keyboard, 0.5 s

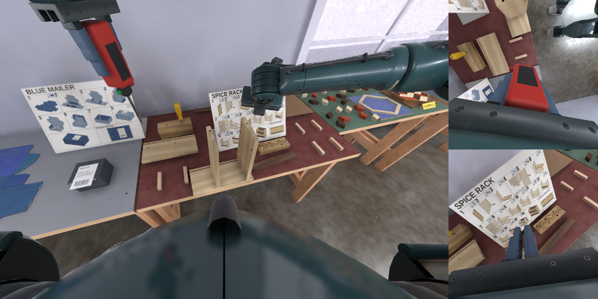R 123 294 459, 16 70 69, 97 0 -24, 6. L -230 114 331, 0 100 0, -25 0 -97, 42. Base. Head 0 49. Camera 1404, 0 75 66, 100 0 0

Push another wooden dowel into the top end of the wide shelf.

R> a58 f13 s21 e1 x6 L> x10
